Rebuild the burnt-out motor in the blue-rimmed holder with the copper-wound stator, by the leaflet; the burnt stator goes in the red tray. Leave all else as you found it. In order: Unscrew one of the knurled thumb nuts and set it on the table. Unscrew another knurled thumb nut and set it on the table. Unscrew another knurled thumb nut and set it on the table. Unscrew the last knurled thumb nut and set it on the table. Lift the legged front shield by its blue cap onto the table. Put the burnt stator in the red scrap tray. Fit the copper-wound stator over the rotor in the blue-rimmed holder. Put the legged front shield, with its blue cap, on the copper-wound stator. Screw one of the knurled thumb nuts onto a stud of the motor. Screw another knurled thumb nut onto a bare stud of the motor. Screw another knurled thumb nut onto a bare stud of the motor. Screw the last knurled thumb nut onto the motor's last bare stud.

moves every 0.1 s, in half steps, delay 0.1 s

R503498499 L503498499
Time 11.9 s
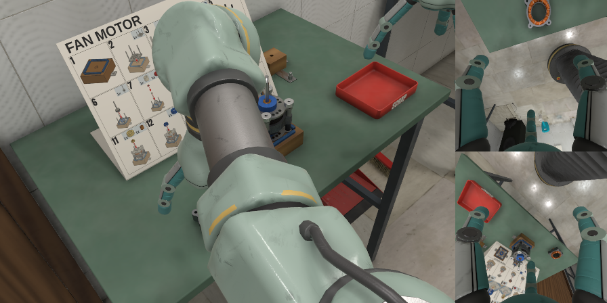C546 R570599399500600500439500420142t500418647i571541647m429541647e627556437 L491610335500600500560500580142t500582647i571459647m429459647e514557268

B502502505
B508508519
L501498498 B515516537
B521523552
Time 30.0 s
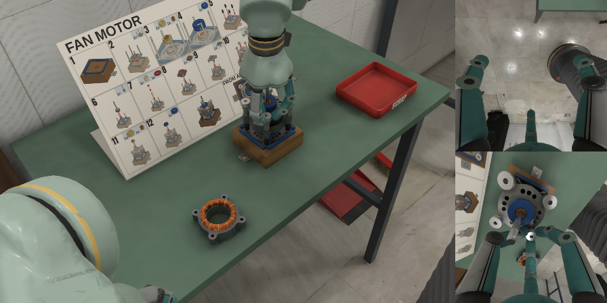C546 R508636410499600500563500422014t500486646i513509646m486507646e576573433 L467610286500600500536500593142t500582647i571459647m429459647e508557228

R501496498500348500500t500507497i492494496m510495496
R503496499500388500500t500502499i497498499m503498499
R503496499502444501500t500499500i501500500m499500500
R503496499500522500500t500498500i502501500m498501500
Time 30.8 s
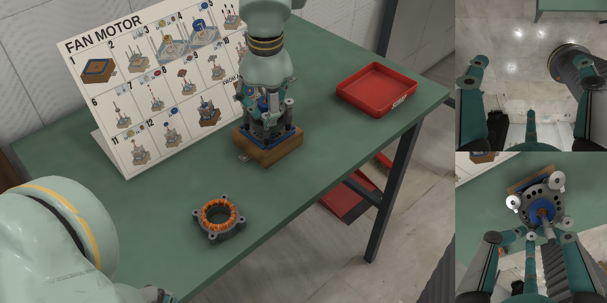C546 R508636410500600500593500464019t500484647i515510646m483508647e576571432 L467610286500600500536500593142t500582647i571459647m429459647e508557228

R503498499498652499500t500504500i497497500m504499500
R503498499500612500500t500505500i501499500m505499500
R503498499500556500500t500505500m505498500
R503498499500478500500t500502498i496498498m503498498
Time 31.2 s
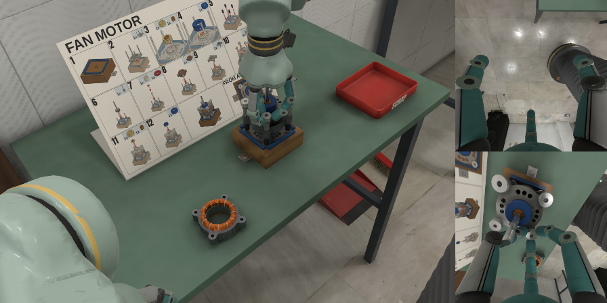C546 R508636410500600500539500408017t500485647i515509647m485508647e576574433 L467610286500600500536500593142t500582647i571459647m429459647e508557228

R504498498500414500500t500505497i490495496m507495496
R504498498500370500500t500508495i486493493m511493493
R503496499502350501500t500506497i490494496m509496496
R503496499502342501500t500507497i491494496m510497495
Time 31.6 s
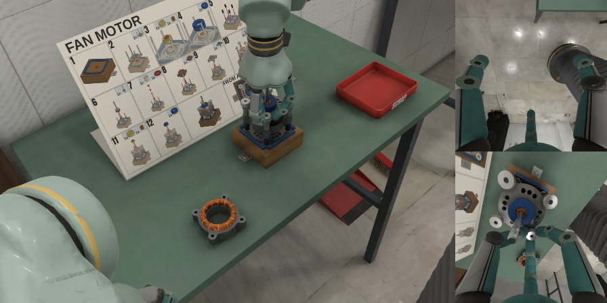C546 R508636409500600500570500429014t500486646i513509646m486506646e575572432 L467610286500600500536500593142t500582647i571459647m429459647e508557228

R503496499500348500500t500506497i493495496m508498496
R504496500500388500500t500502499i497498498m503499498
R504496500500444500500t500499500i501500500m499500500
R503496502499522502500t500498500i502501500m498501500
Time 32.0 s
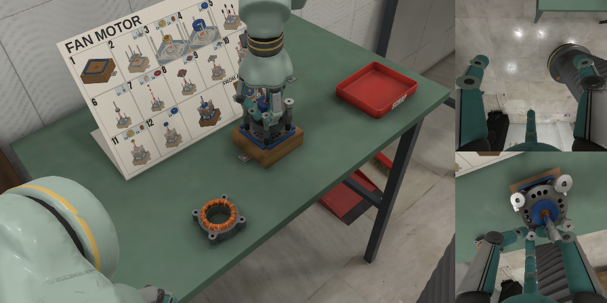C546 R508636409500600500600500491015t500486646i513509646m485506646e575570432 L467610285500600500536500593142t500582647i571459647m429459647e508557228

R502498501499588502500t500498500
R503498499500630500500
R503498499500650500500i500499500
R503498499498656499500
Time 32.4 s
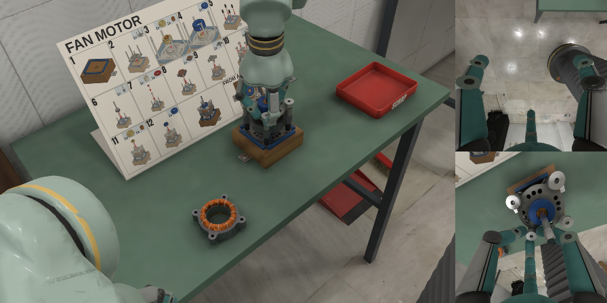C546 R508636410499600500593501464019t500483647i515510646m483507646e576571432 L467610286500600500536500593142t500582647i571459647m429459647e508557228

R503498499498652499500t500504500i498497500m504500500
R503498499500612500500t500505500i496497500m505500500
R503498499500556500500t500505500m505499500
R503498499500478500500t500502499i497499499m502499499
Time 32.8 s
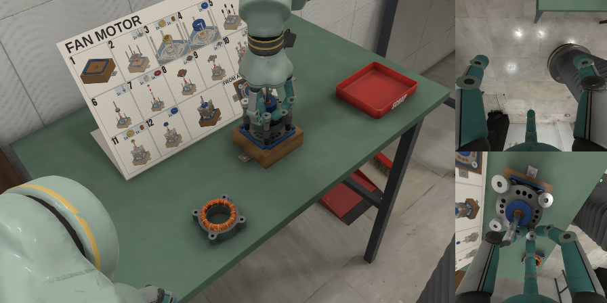C546 R508636410499600500534500406016t500485647i515508647m486508647e576574433 L467610286500600500536500593142t500582647i571459647m429459647e508557228

R504498498500412500500t500506497i492497496m507496496
R503498499500370500500t500509495i488494493m511493493
R503498499502350501500t500507496i491494495m509496495
R503496499502342501500t500507496i491493495m511497495
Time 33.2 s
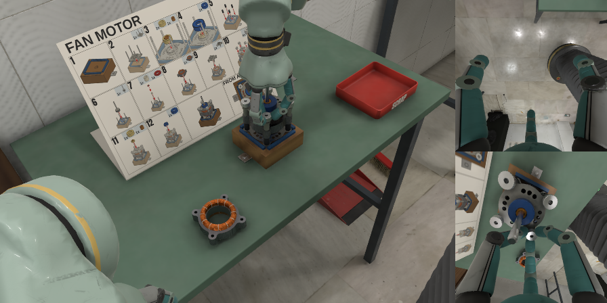C546 R508636410500600500563500422014t500486647i513509646m486506646e576573433 L467610286500600500536500593142t500582647i571459647m429459647e508557228

R503496499502348501500t500506497i493494496m509498496
R503496499500388500500t500502499i498498499m503499499
R503496499500444500500t500499500i501501500m499500500
R503496499500522500500t500498500i502501500m498501500
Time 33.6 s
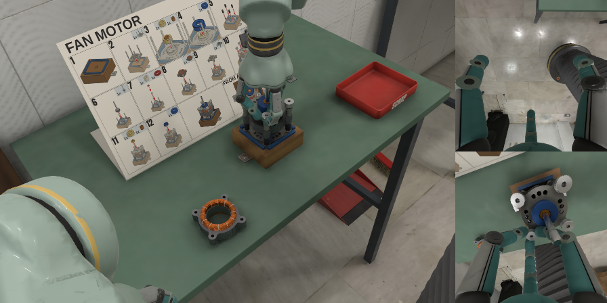C546 R508636409500600500600500491015t500485646i513509646m485506646e576570432 L467610285500600500536500593142t500582647i571459647m429459647e508557228

R503498499500588500500t500498500i503501500m498502500
R503498499499630502500
R504498500499650502500m500501500
R503498499499658502500t500499500
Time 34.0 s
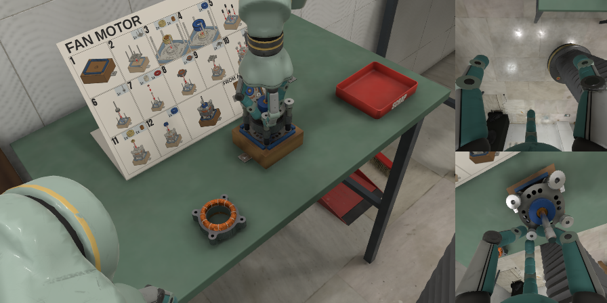C546 R508636409500600500593500464020t500483647i515510647m483507646e576571432 L467610286500600500536500593142t500582647i571459647m429459647e508557228

R503498499498652499500t500504500i497497500m505500500
R503498499498612499500t500505500i496497500
R503498499500556500500t500503500i496497500m505499500
R503498499500478500500t500502499i498499499m502499499
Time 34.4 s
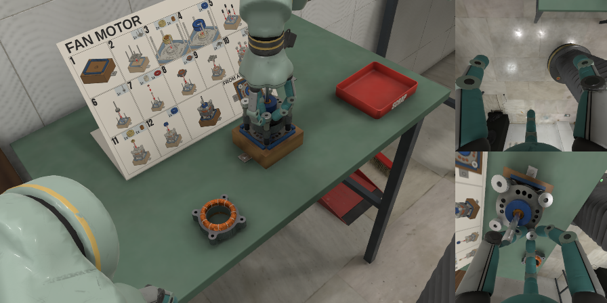C546 R508636410499600500539500408017t500484647i515509647m486508647e576574433 L467610286500600500536500593142t500582647i571459647m429459647e508557228

R503498499500412500500t500505497i493497496m506496496
R503498499500368500500t500509496i489495494m510493494
R503498499502350501500t500508496i491495495m509495495
R501496498502344501500t500508496i492494495m511496495
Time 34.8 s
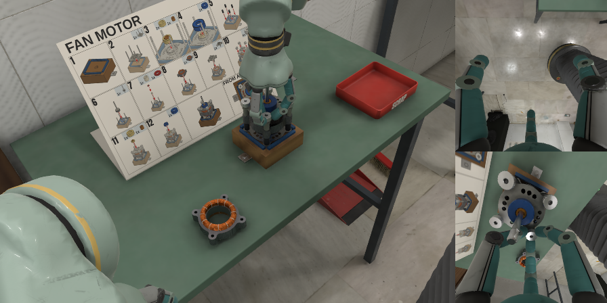C546 R508636410500600500563500422015t500485647i513509646m486506646e576573433 L467610286500600500536500593142t500582647i571459647m429459647e508557228

R503496499502348501500t500506497i494495496m509497496
R503496499500388500500t500502499i498498499m503499499
R503496499500444500500t500499500i501500500m499500500
R503496499500522500500t500498500i502501500m498501500
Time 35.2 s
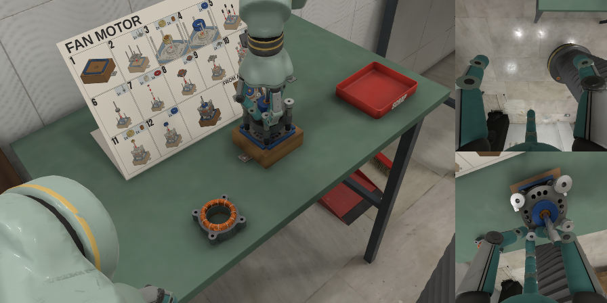C546 R508636409500600500600500496015t500485647i513509646m485506647e576569432 L467610286500600500536500593142t500582647i571459647m429459647e508557228

R503498499500588500500t500498500
R503498499500630500500
R503498499500650500500
R503498499500656500500
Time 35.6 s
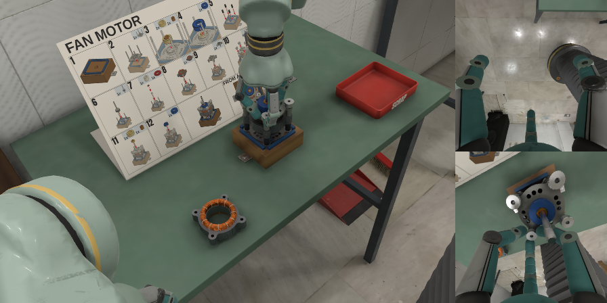C546 R508636409500600500593500464019t500483647i515510646m484507646e576571432 L467610286500600500536500593142t500582647i571459647m429459647e508557228

R503498499500652500500t500505500i498497500m504500500
R503498499500612500500i497497500m505499500
R503498499500556500500t500505500i501500500m505499500
R503498499500478500500t500503498i497499498m503498498
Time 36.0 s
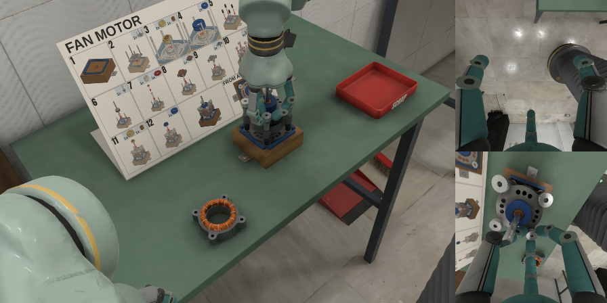C546 R508636410500600500535500406016t500485647i515508647m486508647e576574433 L467610286500600500536500593142t500582647i571459647m429459647e508557228

R503498499500414500500t500506497i492497496m507495496
R503498499500370500500t500508496i489495495m509494495
R504496498500350500500t500507496i491495496m508495495
R503496499500350500500t500508496m510496495
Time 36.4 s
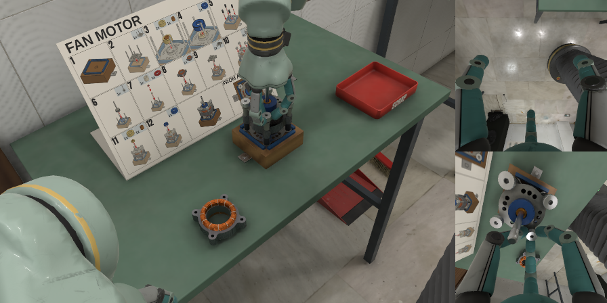C546 R508636410500600500563500422015t500486647i514509646m486507647e576572432 L467610286500600500536500593142t500582647i571459647m429459647e508557228

R504496498500362500500t500509496i491494496m512495494
R503496499500402500500t500510495i490493494m513495493
R503496499499444502500
Rt500508496i492494495m511496494
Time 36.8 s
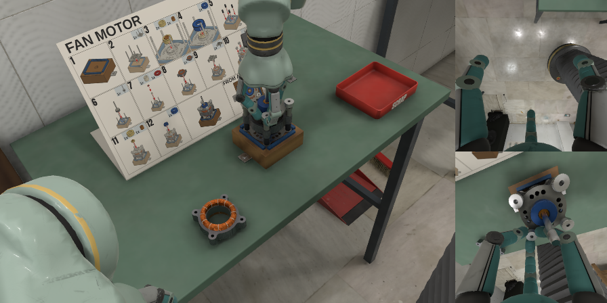C546 R508636409500600500599500486014t500486646i513508646m486506646e575570432 L467610286500600500536500593142t500582647i571459647m429459647e508557228

Rt500506497i494496497m509497496
Rt500507497i494495497m510497496
Rt500508496i493494496m512496495
Rt500507497i494495497m509497496
Rt500502499i498498499m503499499
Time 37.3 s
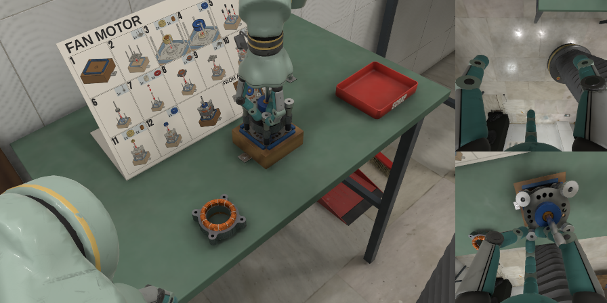C546 R508636409499600499600501496014t500486646i513509646m486507646e576570432 L467610286500600500536500593142t500582647i571459647m429459647e508557228

R504496500502506501500t500499500i501500500m499500500
R504496500500542500500t500498500i502501500m498501500
R503498499500582500500
R503498499500620500500
R503498499500642500500
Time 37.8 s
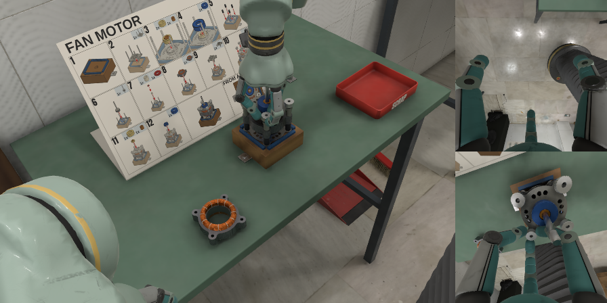C546 R508636409499600500598501479019t500483647i515509646m484507647e576570432 L467610286500600500536500593142t500582647i571459647m429459647e508557228

R503498499498654499500
R503498499498650499500t500504500i498498501m505499500
R503498499498610499500t500505500
R503498499500556500500t500503500i499499500m505499500
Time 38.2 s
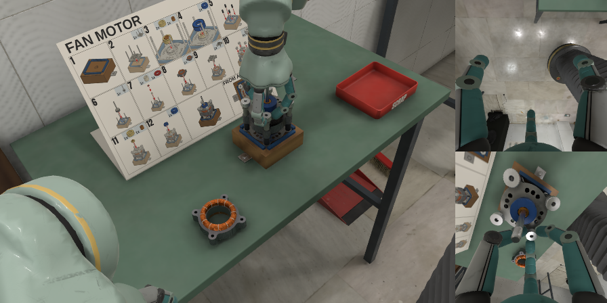C546 R508636410499600500553500415018t500484647i515509646m484508647e576573433 L467610286500600500536500593142t500582647i571459647m429459647e508557228

R503498499500478500500t500503498i495498497m504497497
R503498499502414501500t500506496i490495494m508493494
R503498499502370501500t500507496
R503496499502350501500t500507496i491494495m509494495
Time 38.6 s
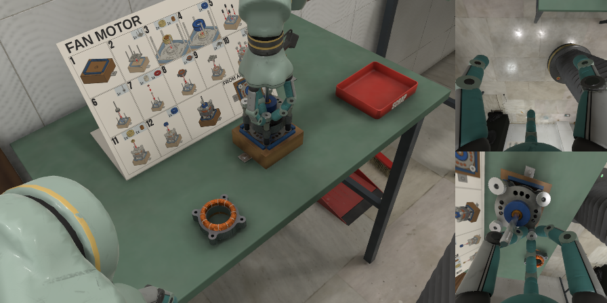C546 R508636410499600500555500416015t500486646i514509646m486507646e576572433 L467610286500600500536500593142t500582647i571459647m429459647e508557228

R501496498502342501500t500508496i491494495m511495494
R501496498500348500500t500507497i493495496m509496496
R503496499500388500500t500502499i498498499m503499499
R503496499500444500500t500499500i501500500m499500500
